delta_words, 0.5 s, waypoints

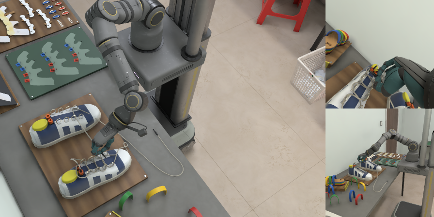R -102 1129 561, -18 96 -20, -80 -26 -54, 0, tips 15 32 90, 18 45 91, 5 37 53. Base. Camera 2103, 8 83 55, 100 -9 0

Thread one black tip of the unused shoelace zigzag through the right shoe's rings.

R right 21 up 15 near 30 tipaway 0t501506497i500494497m500500500 B500500500
